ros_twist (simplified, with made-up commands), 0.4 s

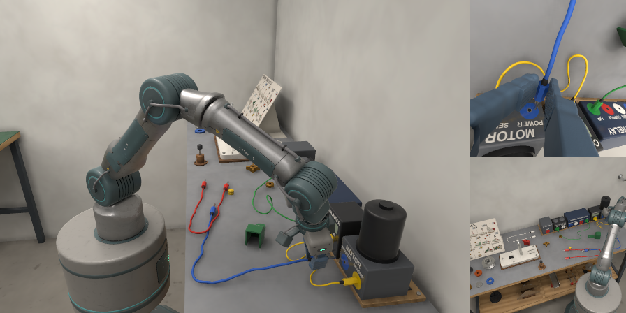R 603 -274 62, 18 33 -93, -16 94 31, 15. Base. Camera 425 -893 586, -2 92 -40, 100 2 0

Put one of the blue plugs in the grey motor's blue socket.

twist: {linear: {x: 0.026, y: -0.001, z: -0.027}, angular: {x: -0.02, y: 0.00, z: -0.02}}
gripper: {position: 0.000}
cmd_vel: {linear: {x: 0.000, y: 0.000}, angular: {z: 0.000}}
